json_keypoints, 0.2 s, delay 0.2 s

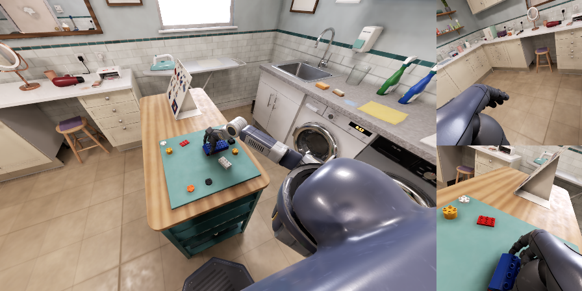R 571 -288 44, 6 34 -94, 99 -12 2, 42, tips 15 8 124, 14 85 125, 6 45 63, -10 43 56, -22 41 50. L 234 389 245, 35 -17 -92, -79 -58 -19, 96, tips 15 12 123, 21 -106 124, 4 -106 125, -13 -107 122, -28 -104 102. Base. Head -33 45. Camera 100 -45 592, 59 -38 -71, -55 -84 0
{"right": {"points": [563.2, -328.7, 156.7, 539.8, -284.0, 43.5, 601.5, -291.6, 44.8], "thumb": [14.9, 8.0, 124.4], "index": [14.4, 85.3, 125.2], "middle": [6.1, 45.1, 62.7], "ring": [-10.0, 43.1, 55.7], "little": [-21.9, 41.4, 50.5]}, "left": {"points": [191.9, 410.0, 355.9, 188.0, 355.5, 234.3, 279.8, 422.7, 256.5], "thumb": [15.0, 12.0, 123.1], "index": [21.1, -105.6, 124.2], "middle": [4.0, -106.2, 125.3], "ring": [-12.6, -106.9, 121.5], "little": [-28.2, -104.4, 102.2]}, "base": [0.0, 0.0, 0.000], "head": [-0.580, 0.791]}

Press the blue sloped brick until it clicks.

{"right": {"points": [562.6, -328.4, 176.1, 536.8, -283.3, 62.7, 603.8, -291.6, 64.3], "thumb": [14.9, 4.0, 124.4], "index": [14.5, 89.3, 125.2], "middle": [6.1, 44.4, 69.2], "ring": [-10.0, 41.3, 61.6], "little": [-21.8, 39.7, 55.1]}, "left": {"points": [191.7, 410.2, 355.9, 187.9, 355.6, 234.4, 279.7, 422.9, 256.6]}, "base": [0.0, 0.1, 0.000]}
